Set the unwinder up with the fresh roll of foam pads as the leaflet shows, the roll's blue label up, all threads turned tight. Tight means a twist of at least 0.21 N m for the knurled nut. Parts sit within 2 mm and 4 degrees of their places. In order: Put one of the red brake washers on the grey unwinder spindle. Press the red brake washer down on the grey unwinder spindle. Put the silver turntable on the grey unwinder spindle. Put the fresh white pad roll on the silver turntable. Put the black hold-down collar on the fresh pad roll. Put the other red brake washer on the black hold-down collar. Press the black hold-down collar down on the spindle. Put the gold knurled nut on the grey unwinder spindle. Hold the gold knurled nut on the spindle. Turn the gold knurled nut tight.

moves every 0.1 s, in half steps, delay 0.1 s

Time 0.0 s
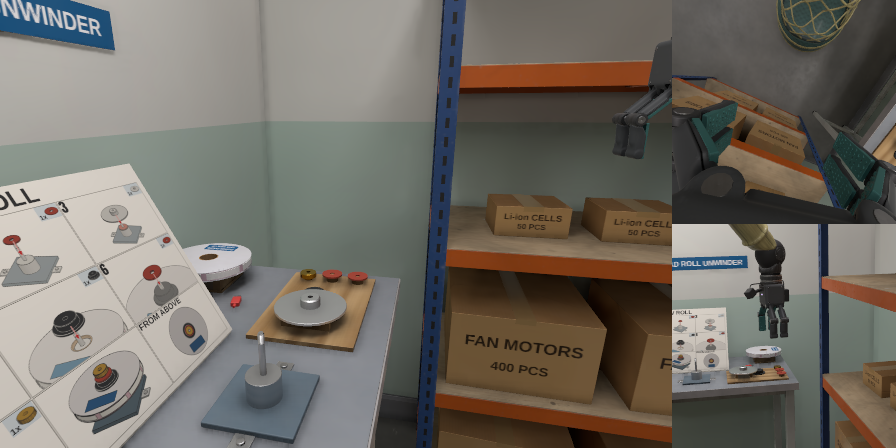C517 R614518386500600501400500508112e648383299

hold
B500500503
B501500511
B502500521
R496500501 B503500531
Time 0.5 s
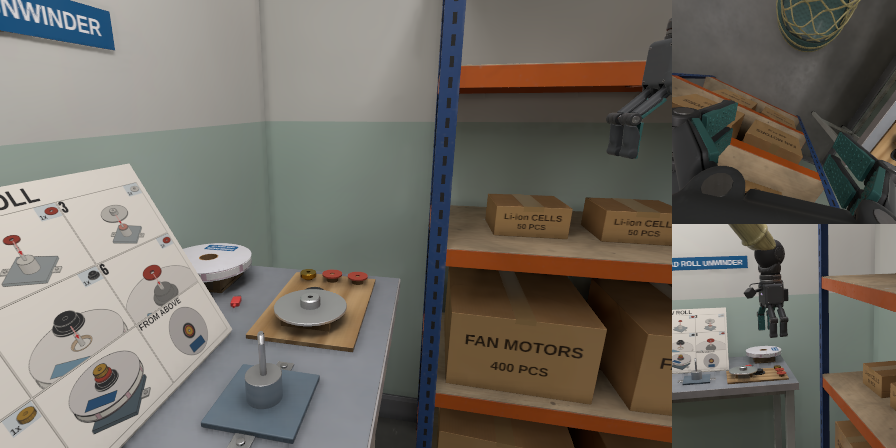C517 R610518387500600501400500505112e646383302

B504500542
B505500551
B506500559
R498500500 B507500565
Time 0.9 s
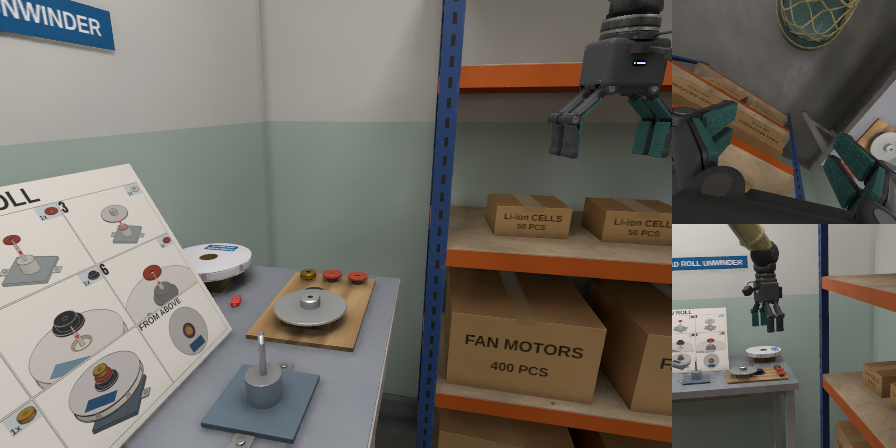C517 R589518390500600501400500492112e638383308

B507500571
R498500500 B507501575
B508501578
R498500500 B508501580
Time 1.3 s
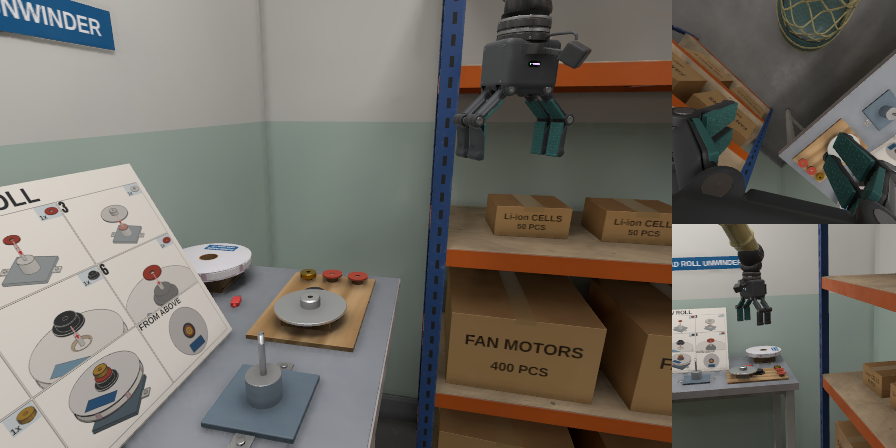C517 R554518389500600501404500471112e620383319

B508501580
B508501577
B507501574
B507501570
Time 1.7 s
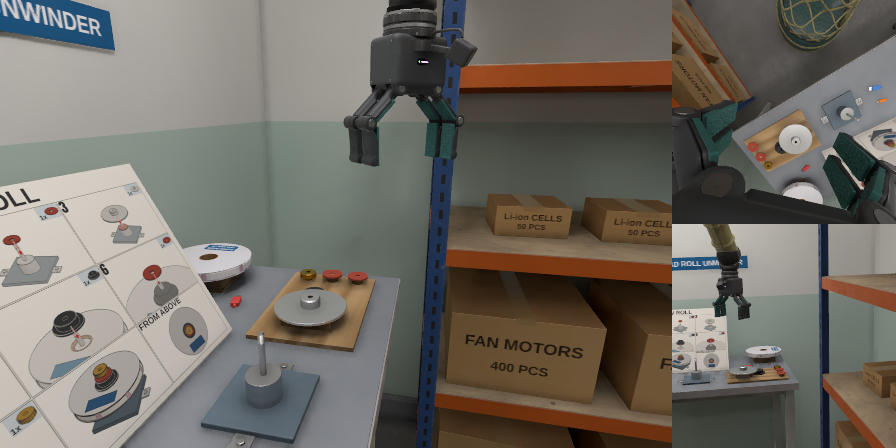C517 R517518379500600501414500449112e597384328

B506500564
B506500556
B505500549
R502498500 B504500539
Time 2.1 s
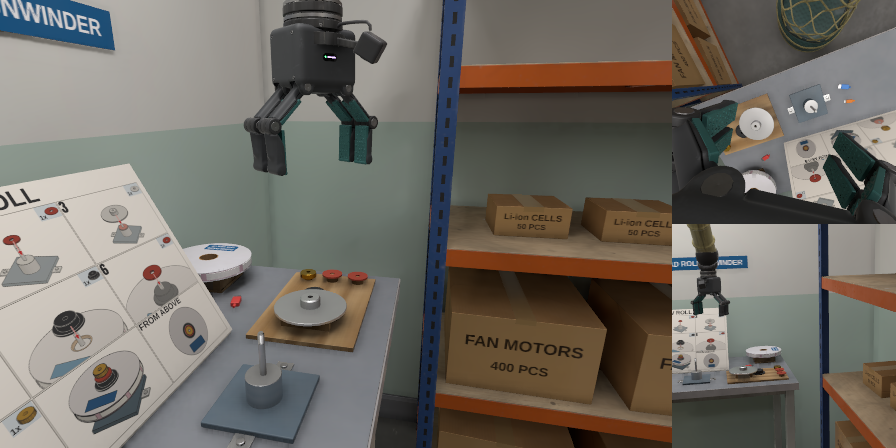C517 R490518366500600501425501434112e578384330

B503500529
B502500519
R502500500 B501500509
R504500503
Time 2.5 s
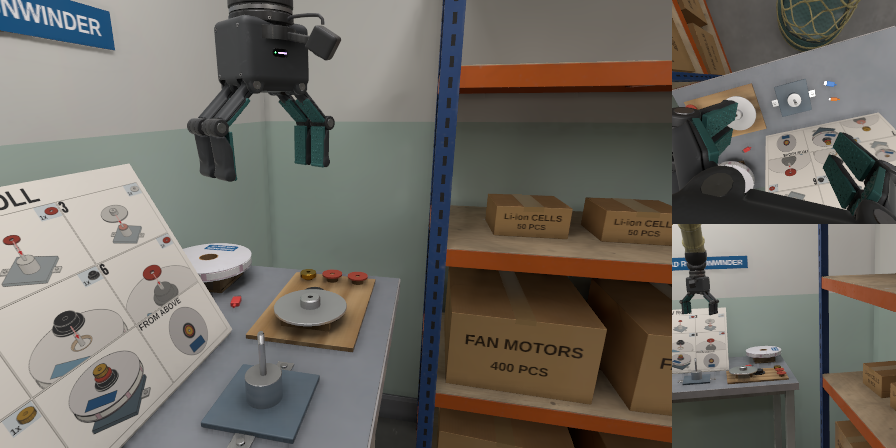C517 R480518359500600501430501428112e569383329

hold
hold
hold
R503506509
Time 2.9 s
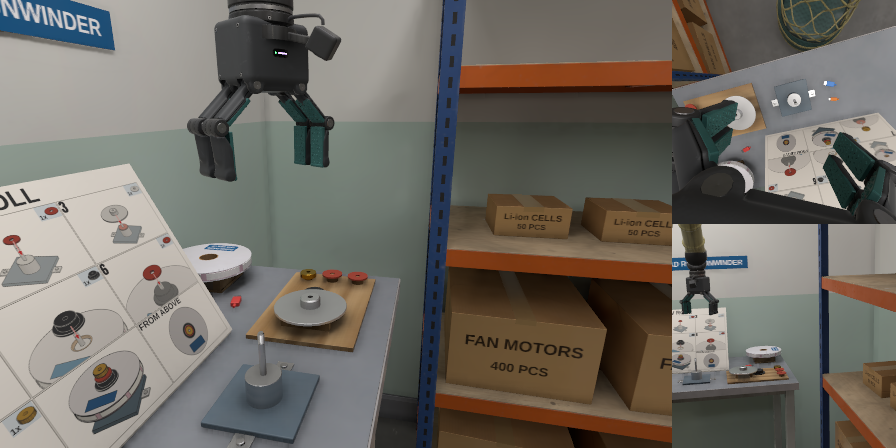C517 R480518359500600501430500428112e569383330

R507514521500498500493
R514526541
R519538558500498500487
R522546573500496500500
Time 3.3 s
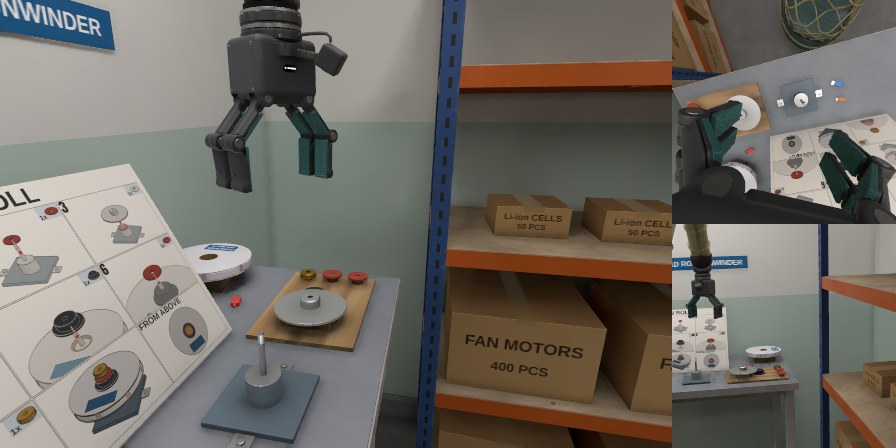C517 R483522366500600500431500428102e568385333

R527552582500496500493
R529554584500496500500
R527554582502496500493
R527552582502496500500
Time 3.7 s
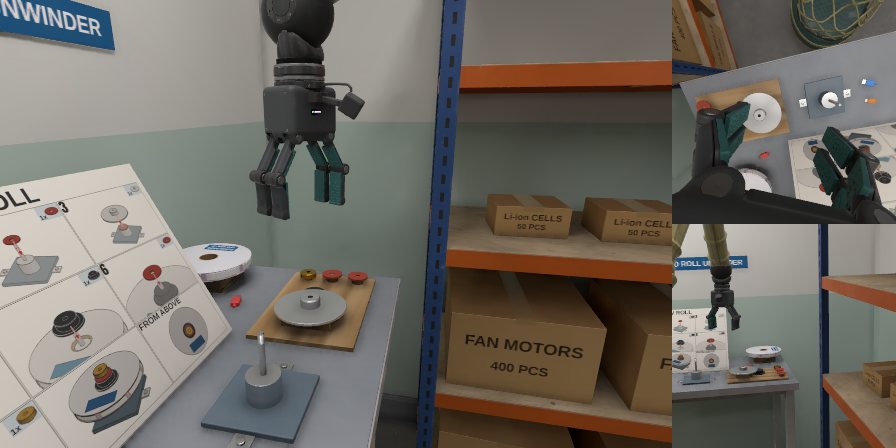C517 R488533383500600500433500425088e568391347

R527552582502496500493
R529554582500496500500e505540566
R529554582500496500493e507542568
R527554583502496500500e506544564
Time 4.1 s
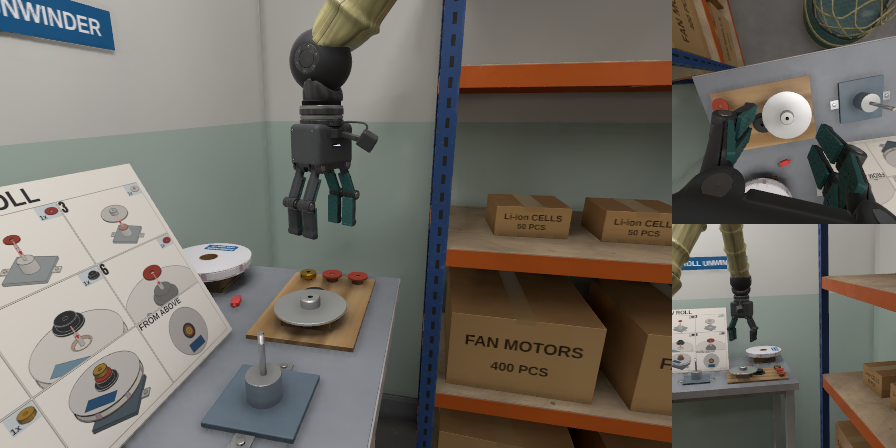C517 R495545401500600499436500423074e568399361

R527554582502494500493
R527554583
R527552583502496500495
R524548575502496500500
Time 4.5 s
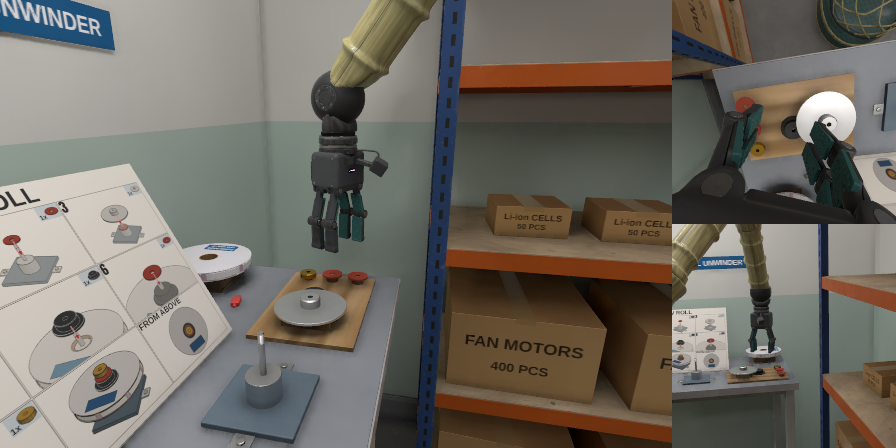C517 R501557419500600499438500421060e570409375

R522542564502496500500
R515528545
R508516526
R504506511
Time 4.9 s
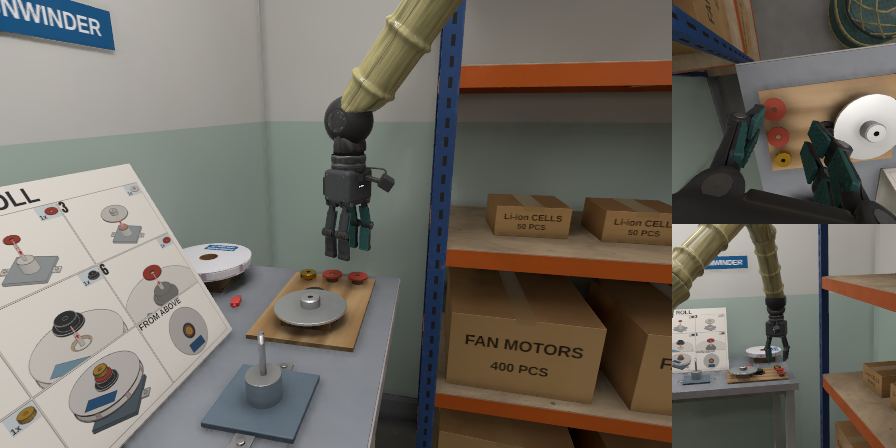C517 R505565432500600500440500420058e571418384

hold
hold
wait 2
R498500498
hold
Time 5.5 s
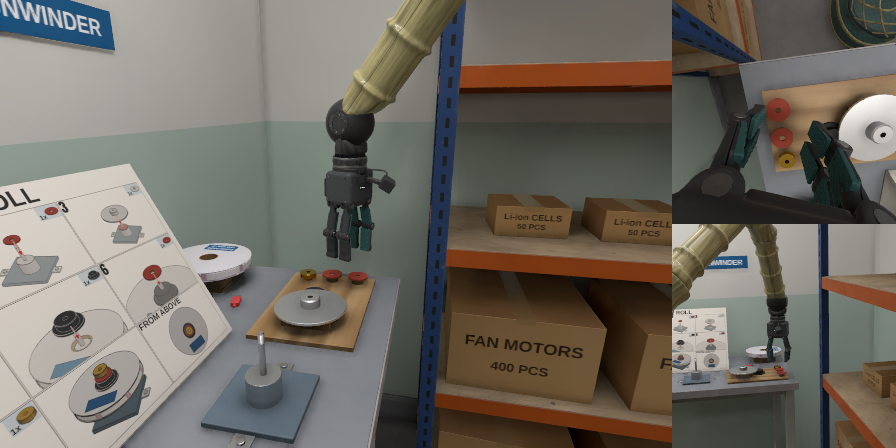C517 R505565433500600500440500420058e571419385

hold
hold
R504508501500494500500
R508520503500490500500
R515536505500486500500
